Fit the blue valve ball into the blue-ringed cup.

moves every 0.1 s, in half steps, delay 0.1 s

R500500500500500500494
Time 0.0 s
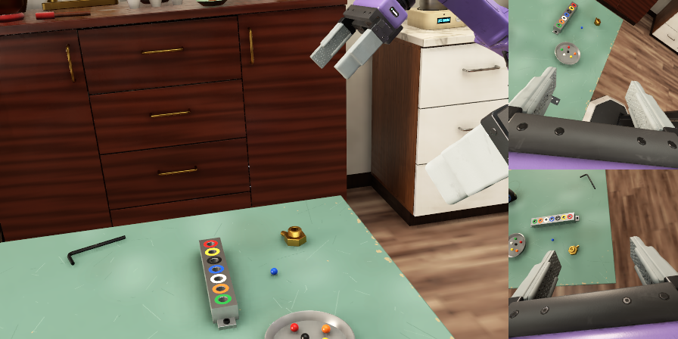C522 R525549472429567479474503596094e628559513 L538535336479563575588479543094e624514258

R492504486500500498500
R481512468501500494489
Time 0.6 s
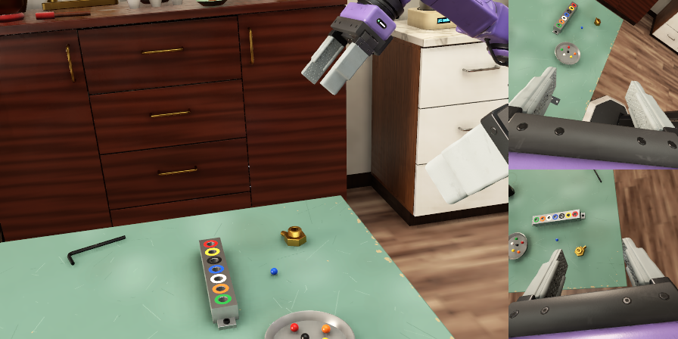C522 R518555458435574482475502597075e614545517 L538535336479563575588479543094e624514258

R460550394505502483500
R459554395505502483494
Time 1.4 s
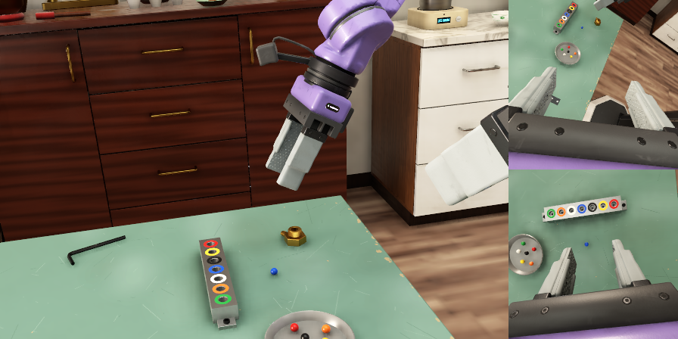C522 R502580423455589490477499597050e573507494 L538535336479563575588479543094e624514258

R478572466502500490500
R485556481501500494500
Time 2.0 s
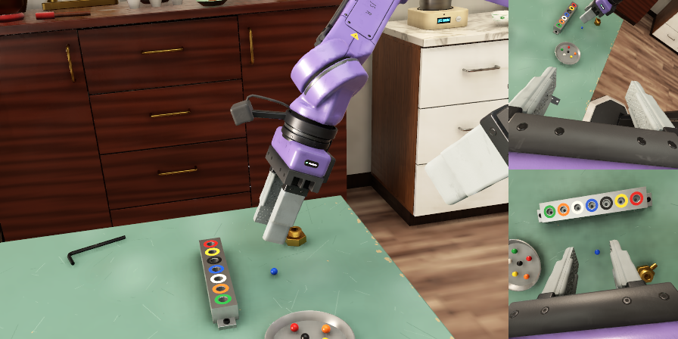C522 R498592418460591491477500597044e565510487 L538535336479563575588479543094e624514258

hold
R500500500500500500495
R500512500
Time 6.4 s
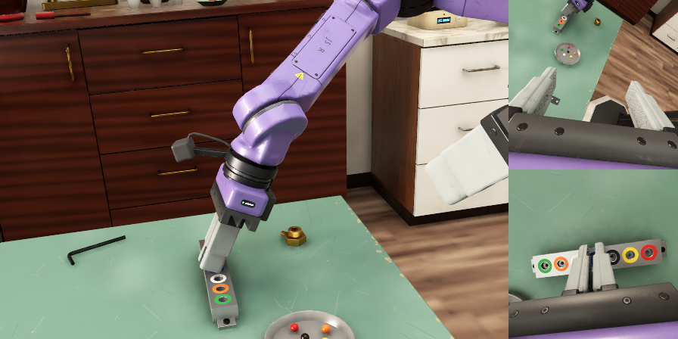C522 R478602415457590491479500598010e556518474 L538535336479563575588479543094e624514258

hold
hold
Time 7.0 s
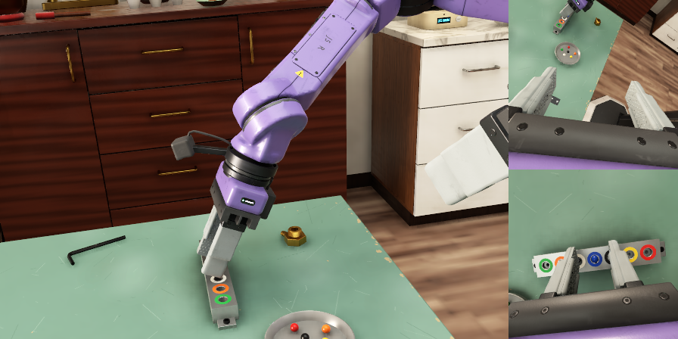C522 R478600415457590491479500598059e556517475 L538535336479563575588479543094e624514258

R510430502500500500517
R518420503
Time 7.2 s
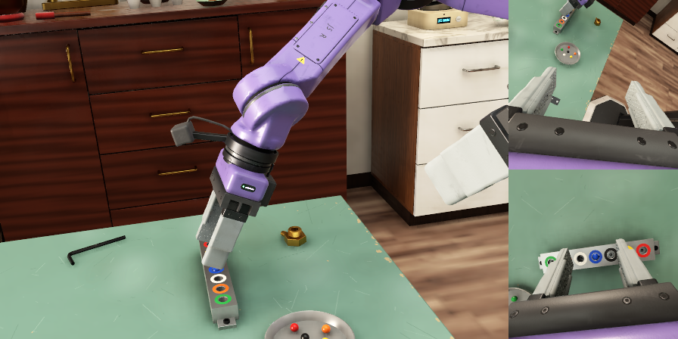C522 R479593415457590491479500598076e558514476 L538535336479563575588479543094e624514258

R521416506500500500518
R521426506
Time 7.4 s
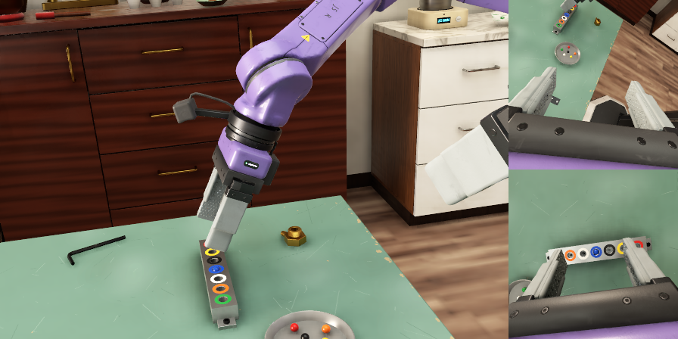C522 R481586416457590490479500598094e560510478 L538535336479563575588479542094e624514258

R519438505
R512462502
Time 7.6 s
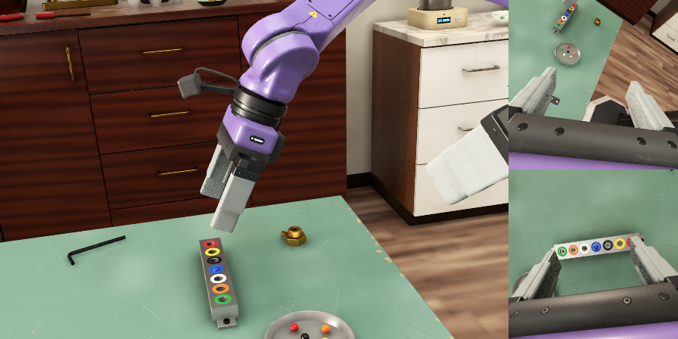C522 R483579416457590490479500598094e562507480 L538535336479563575588479542094e624514258

hold
hold
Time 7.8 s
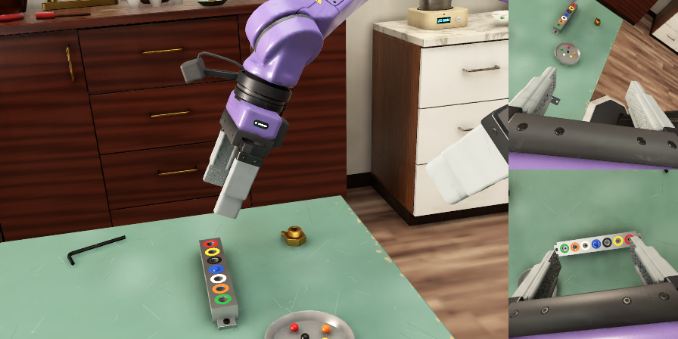C522 R483577416457590491479500598094e562506481 L538535336479563575588479543094e624514258

hold
hold
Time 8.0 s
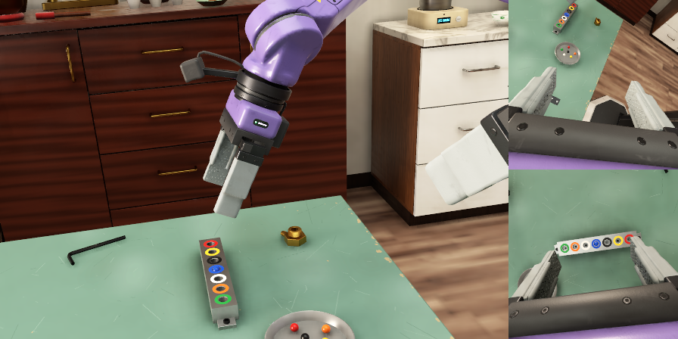C522 R483577416457590491479500598094e562506481 L538535336479563575588479543094e624514258

hold
hold
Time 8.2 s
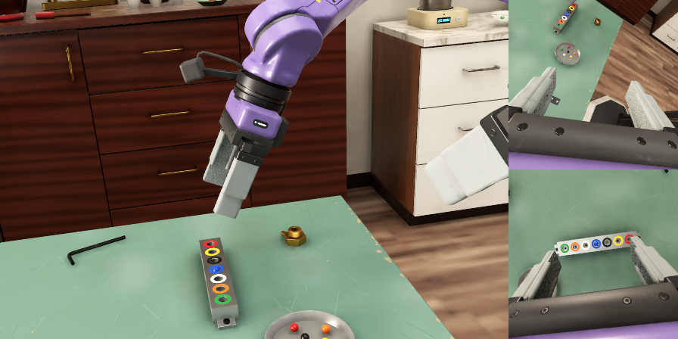C522 R483577416457590491479500598094e562506481 L538535336479563575588479543094e624514258

hold
hold
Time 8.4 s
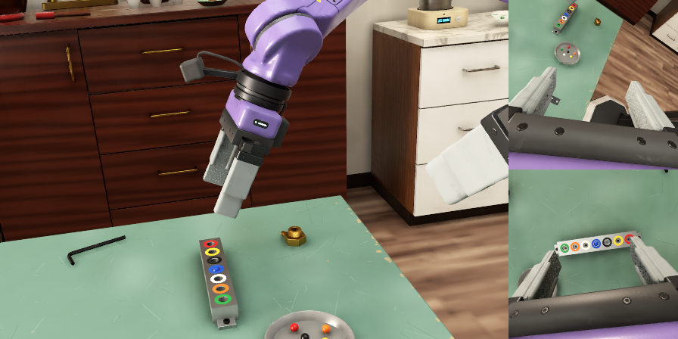C522 R483577416457590491479500598094e562506481 L538535336479563575588479543094e624514258

hold
hold
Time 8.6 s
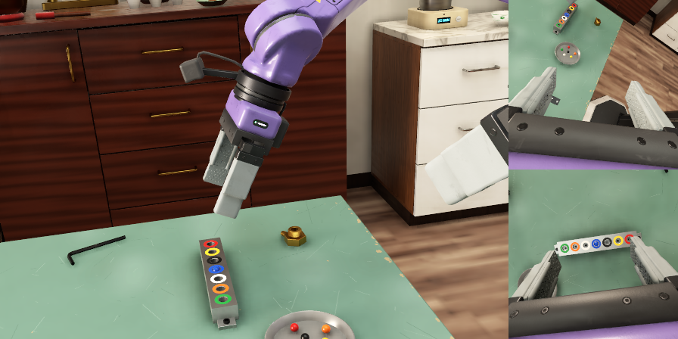C522 R483577416457590491479500598094e562506481 L538535336479563575588479543094e624514258

done
